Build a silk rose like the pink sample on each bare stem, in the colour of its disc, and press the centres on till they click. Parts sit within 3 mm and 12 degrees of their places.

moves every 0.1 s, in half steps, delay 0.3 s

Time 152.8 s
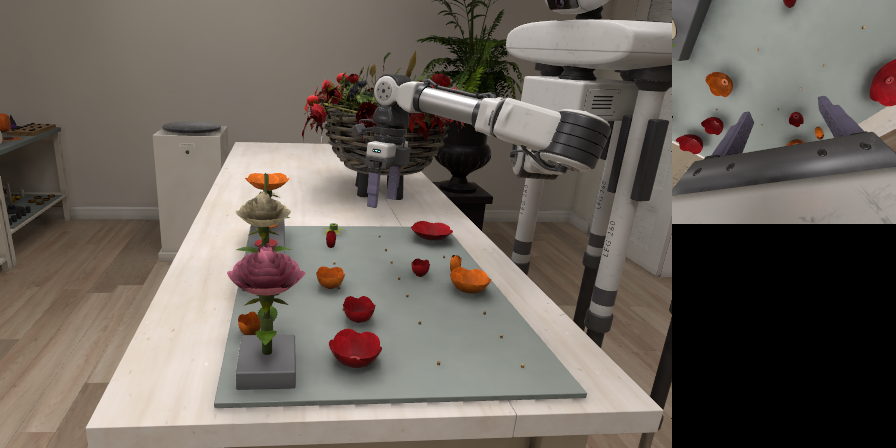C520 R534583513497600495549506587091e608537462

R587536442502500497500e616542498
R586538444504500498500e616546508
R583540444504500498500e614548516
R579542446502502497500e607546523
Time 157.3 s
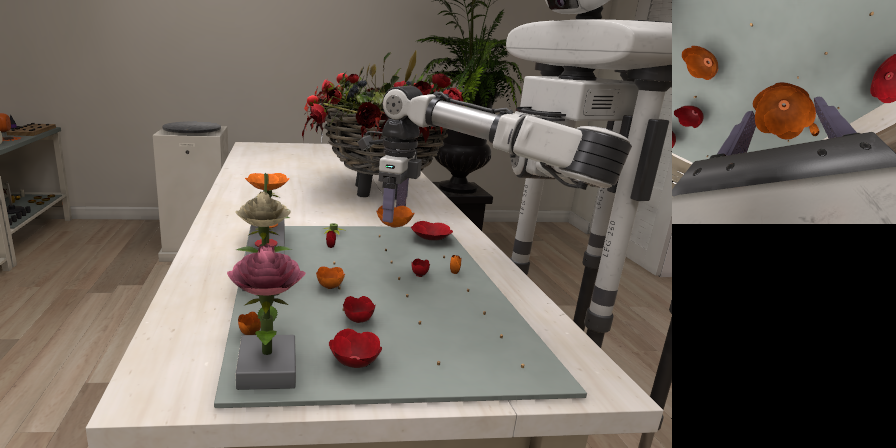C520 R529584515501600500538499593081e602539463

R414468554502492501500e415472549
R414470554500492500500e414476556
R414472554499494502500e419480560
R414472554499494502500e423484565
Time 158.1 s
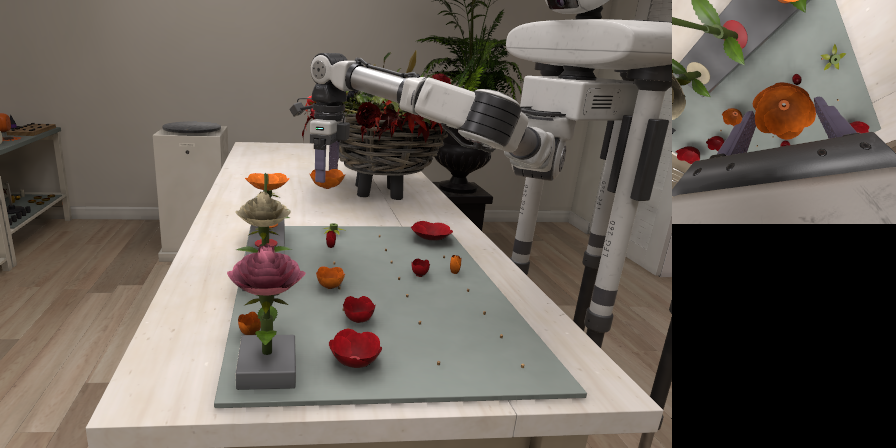C520 R492571538501600500528500596081e564530487

R414484554499494502500
R417490549499494502500
R435500539499494502500
R452510529
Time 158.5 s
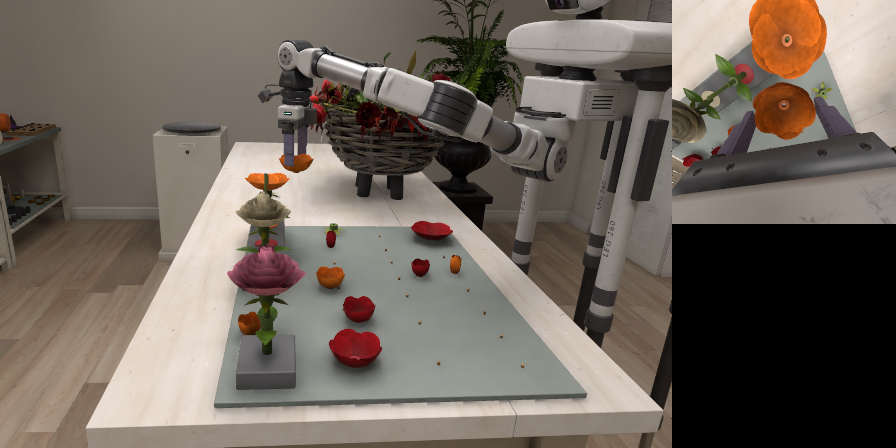C520 R476566549501600500524499597081e549529506

R472520514499498502500
R489524505e496506505
R498518499
hold
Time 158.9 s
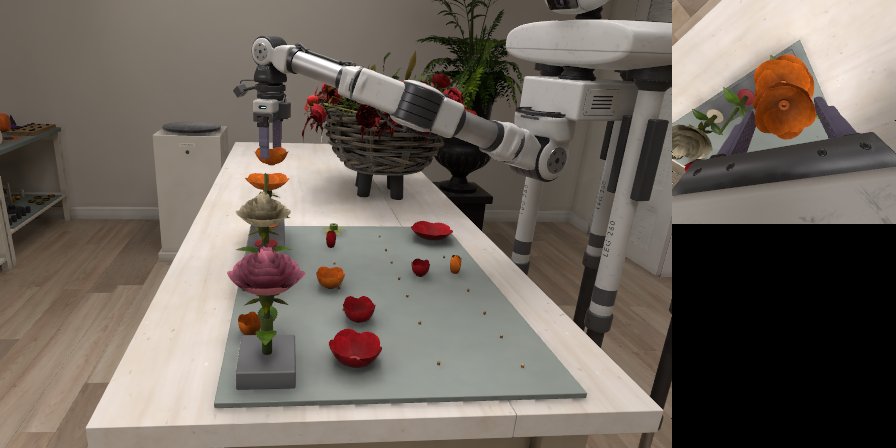C520 R463566557501600500520500598081e542531520

hold
hold
R498506499
R497512498
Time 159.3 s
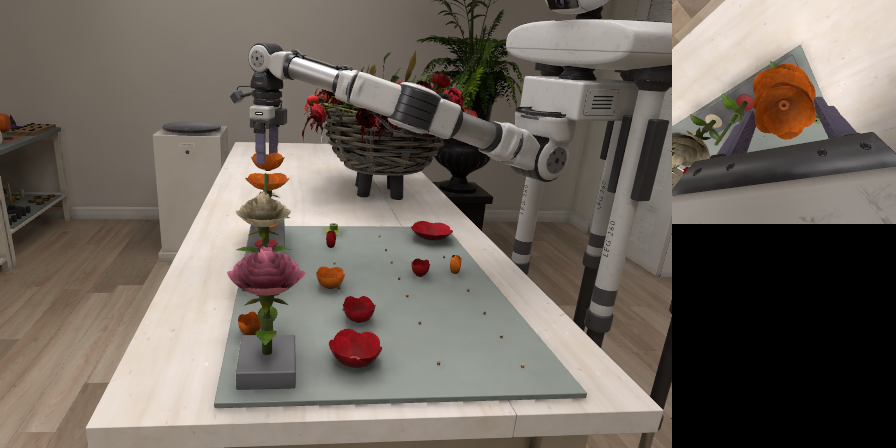C520 R463569557500600500520500598081e542531519

R498512499
R500510500
R500508500
R500510500
R500518500
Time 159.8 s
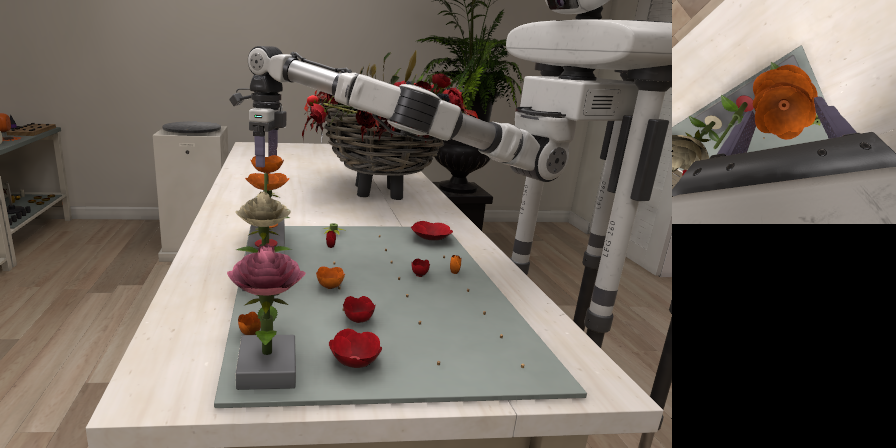C520 R462571557500600500520500598081e542533518

R500524500
R500528500
R500526500
R500518500
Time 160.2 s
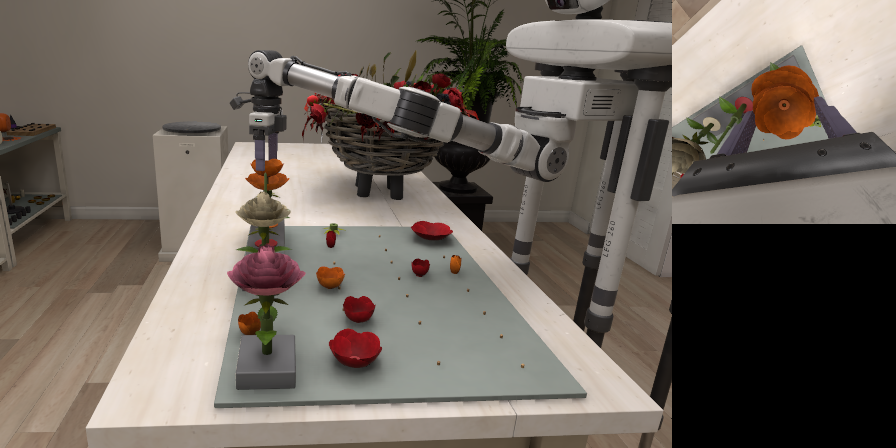C520 R462575557500600500520500598081e542534517

R500508500
hold
hold
R500500500500500500508
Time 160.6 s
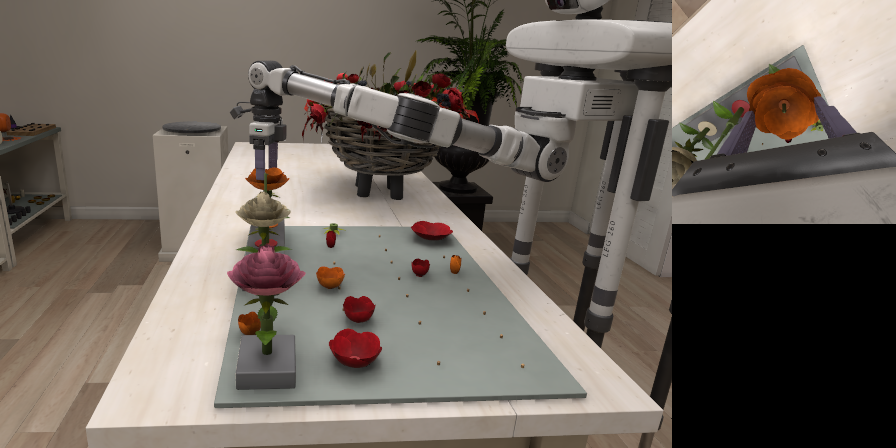C520 R462579557500600500520500598081e541536516

hold
hold
hold
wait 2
R502488501
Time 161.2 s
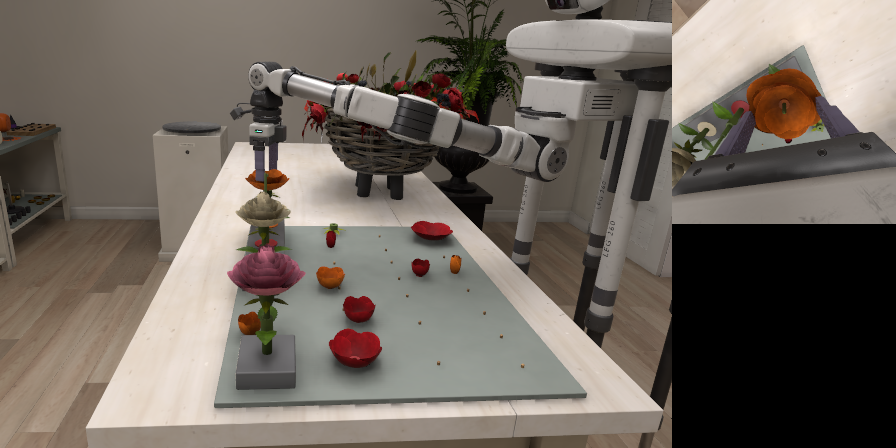C520 R462579557500600500520500598089e541536516

R506474499500500500479e504482501
R525470493e515476479
R543478482e527480453
R559492459501502498500e541490426
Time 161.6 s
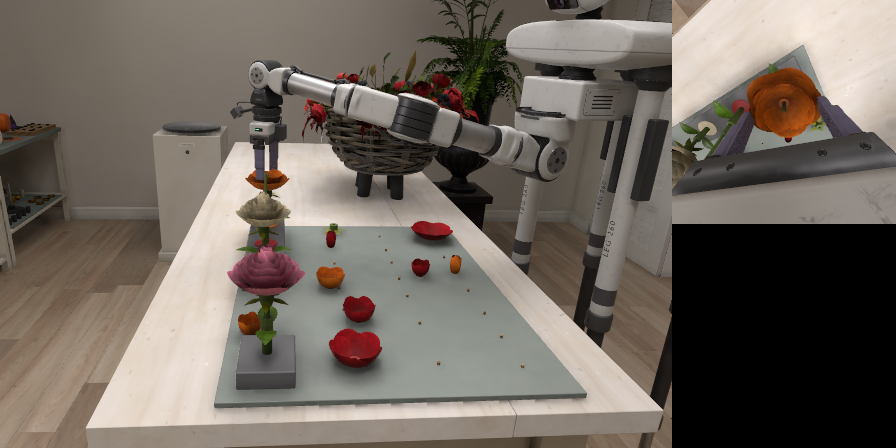C520 R463576557500600500520500598087e542535516

R566504437501504498500e553496410
R567516422e560502408
R564522418500502500500e565508411
R560528415500504500500e564514418
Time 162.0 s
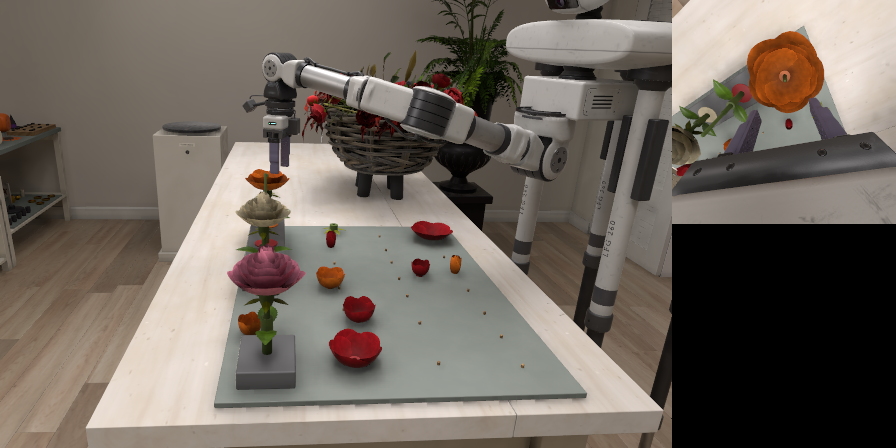C520 R474575549500600500521500598068e550532502

R556530412501504498500e567516425
R552532412501504498500e565518434
R549536412e566520439
R546538413500502500500e564522445
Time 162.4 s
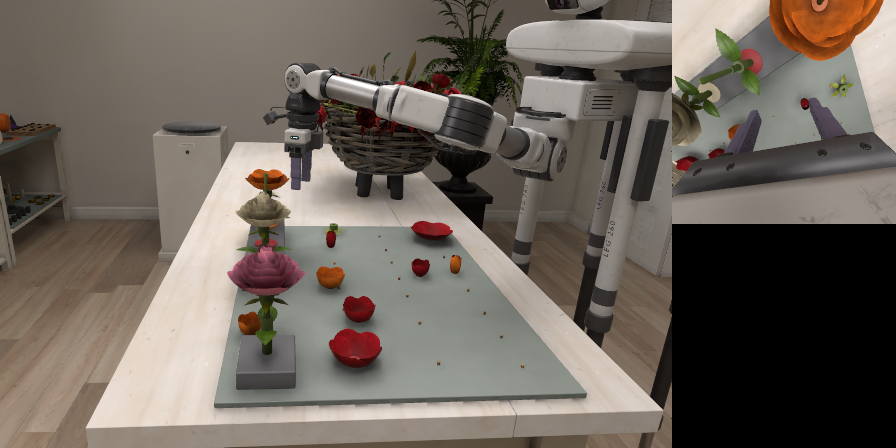C520 R487580531500600500524500597068e564534484

R543540410498504499500e565524451
R539542409e559524459
R536546410501502498500e559526464
R526550413500502500500e552530469
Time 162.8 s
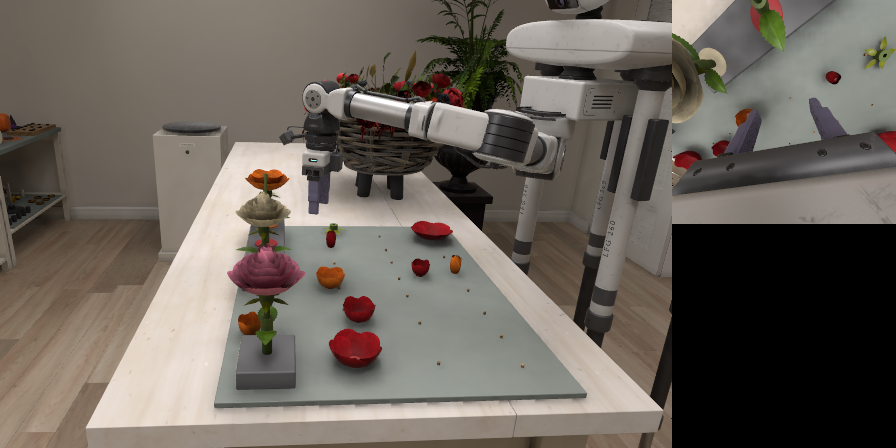C520 R499589509500600500526500597068e579539472

R519552420500504500500e542530476
R504546436
R493540455
R492532477
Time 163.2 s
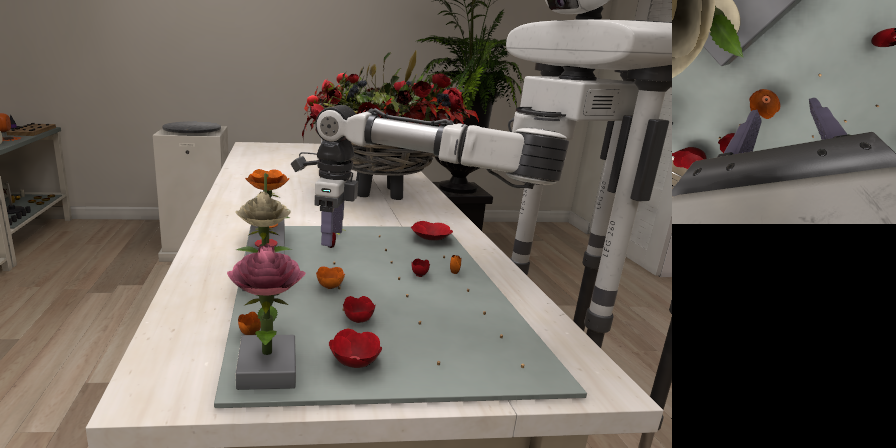C520 R504600491500600501528499596068e590545466

R496526492
R498514499
hold
R499500502
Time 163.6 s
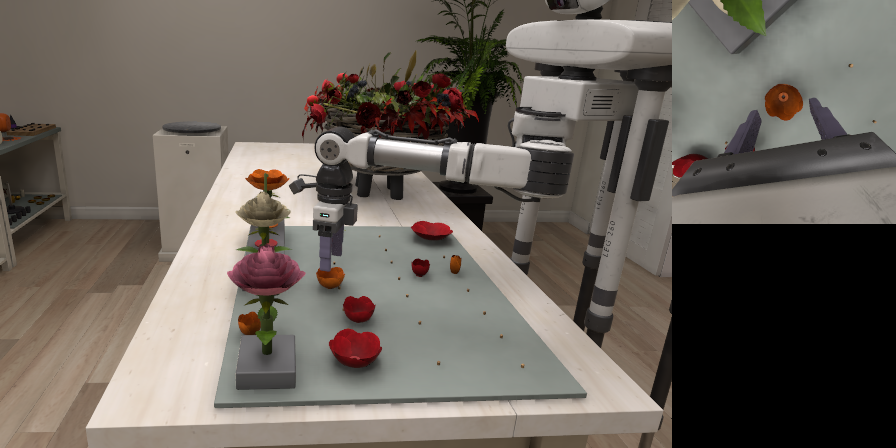C520 R503606487500600501528499596068e591550465

hold
R500502500
R500508500
R500516500
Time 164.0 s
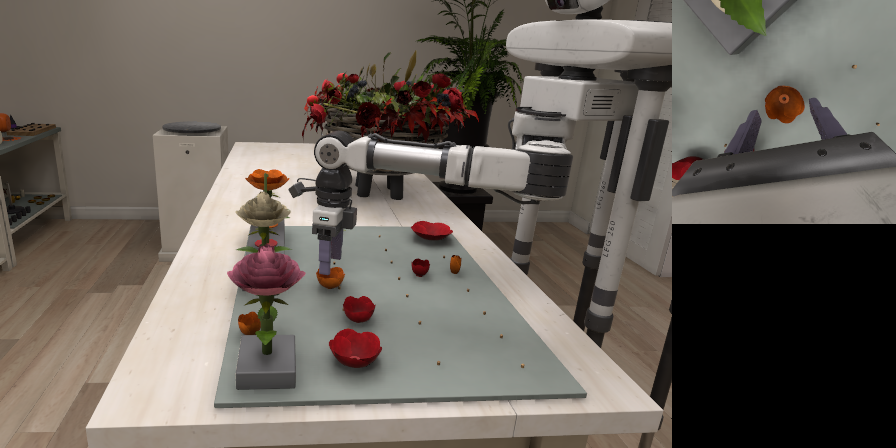C520 R503607487500600501528499596068e590550465

R500522500
R502524501
R500518500
R500508500
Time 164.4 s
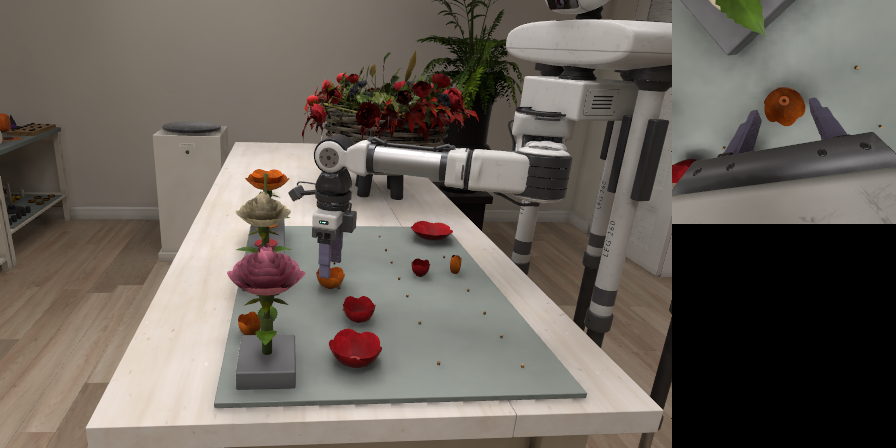C520 R503610487500600501528499596068e590552465

hold
R500500500500500500490
hold
hold
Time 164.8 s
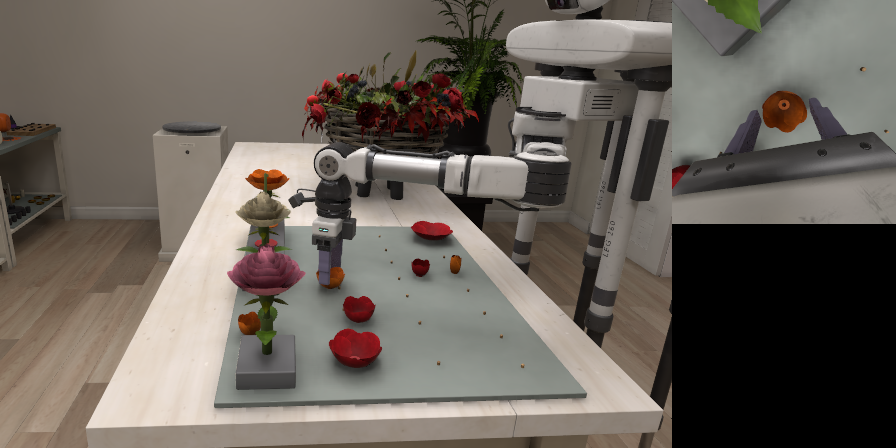C520 R503612487500600501528499596068e590553464

hold
hold
R500500500500500500497
hold
hold
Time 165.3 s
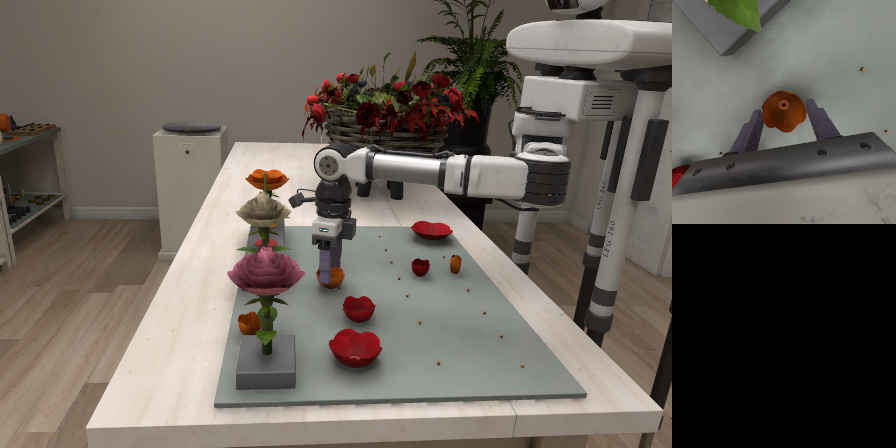C520 R503612487500600501528499596057e590553465

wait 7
R500484500
R498464503
R490442517
R480430535498498499500e473458517
R472426552
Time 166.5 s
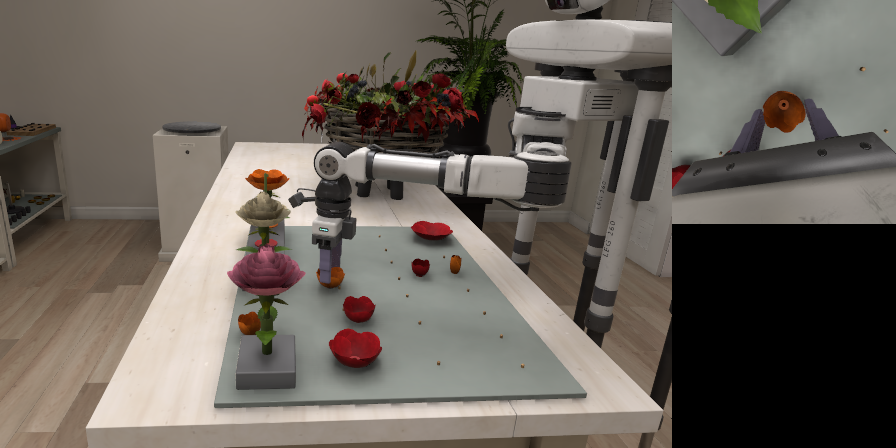C520 R502608487500600501528499596056e590552465

R463428565500498500500
R460434572500496500500
R457440575e442466542
R455444579500498500500e444466546
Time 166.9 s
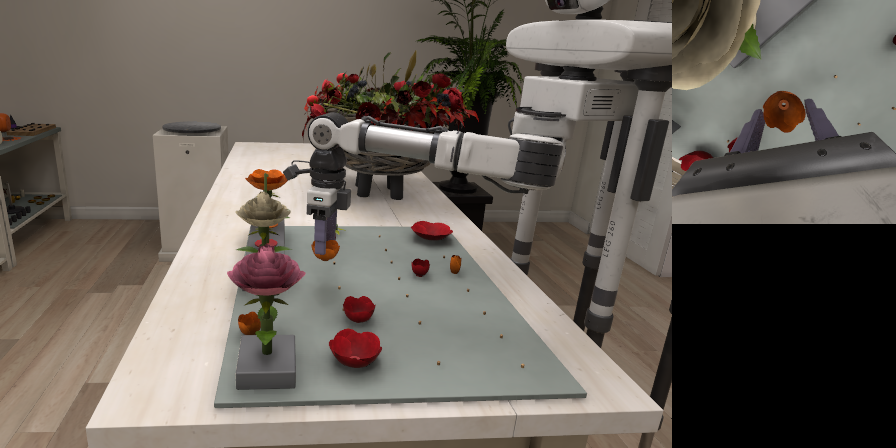C520 R498595496501600500527500596056e582544469

R454446580500498500500e440470552
R454450580500496500500e442474556
R453452582e442474562
R454456583500498500500e442478566
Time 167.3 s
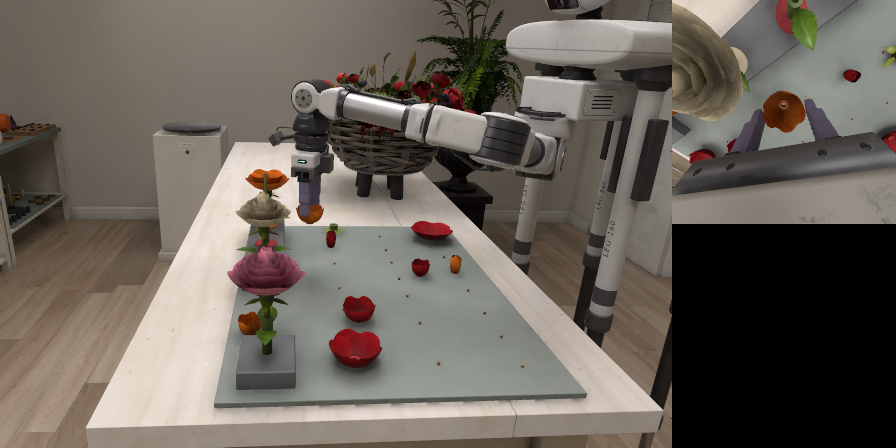C520 R488582512501600500525500597056e569537480

R453458585500496500500e441480574
R452462586e445482579
R449466587500498503500e449484584
R450472585500498503500e451488588
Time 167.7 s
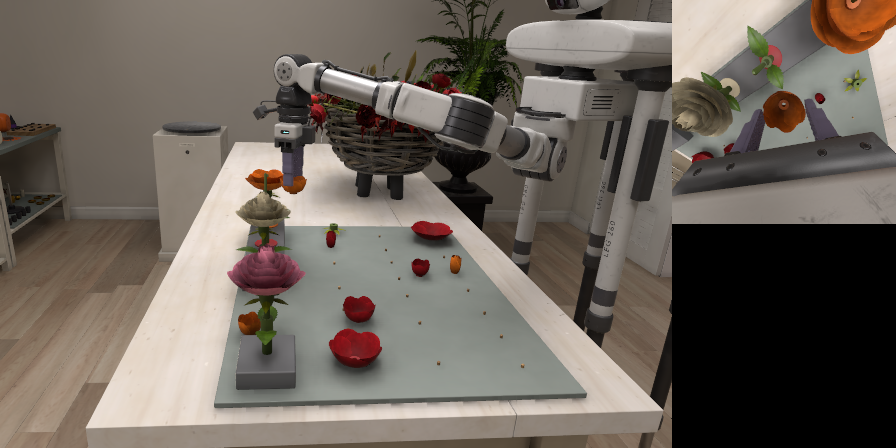C520 R477571532501600500522500597056e556532494

R454478580500496500500e457494590
R463492567
R472508549
R484520525
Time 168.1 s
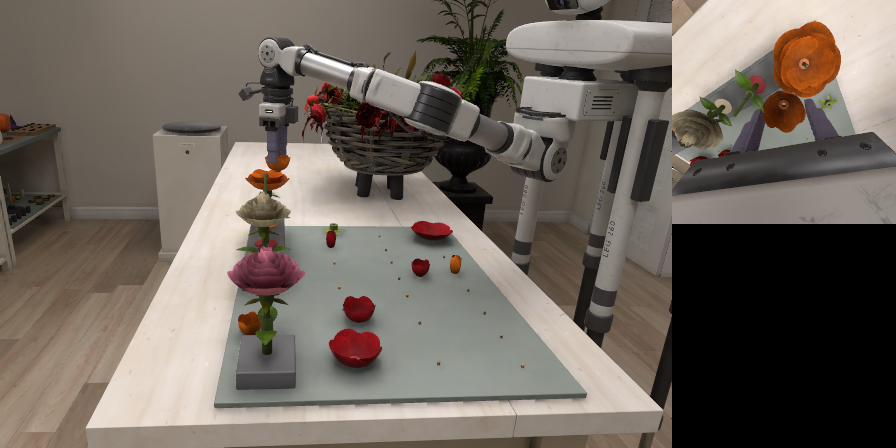C520 R466564550501600500520500598056e545529513

R494524508
R500518500
hold
hold
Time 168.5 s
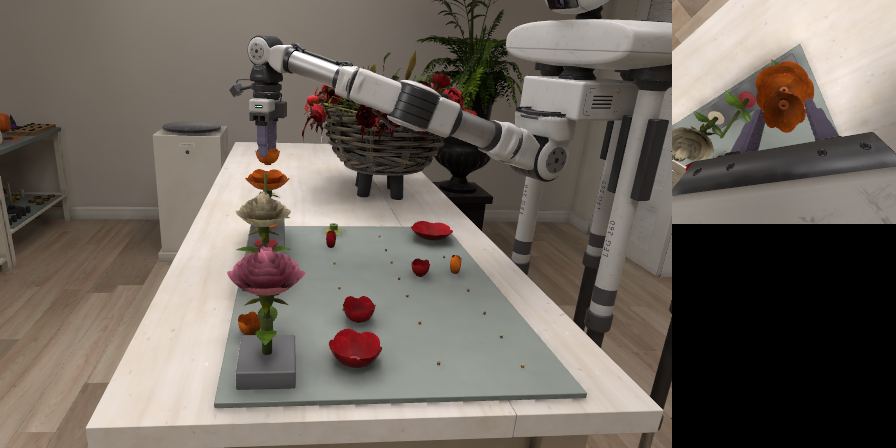C520 R462567557501600500520500598056e541531520

hold
R500508500
R500516500
R500516500
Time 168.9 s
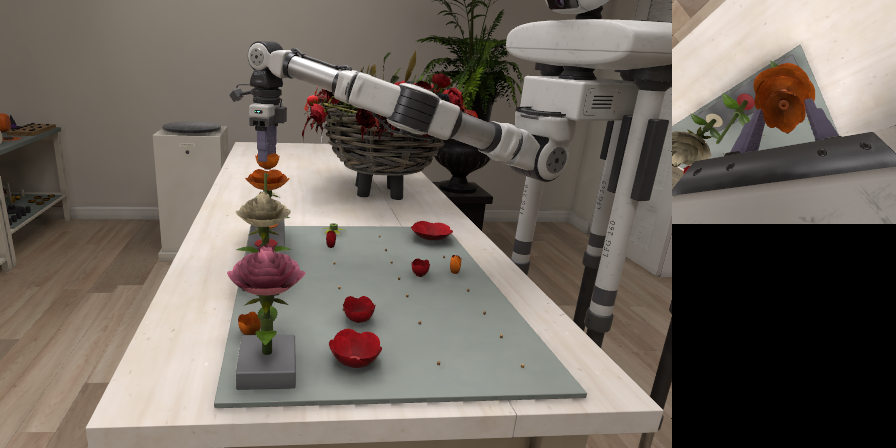C520 R462568557501600500520500598056e542532520

R500510500
R500508500
R500512500
R500522500
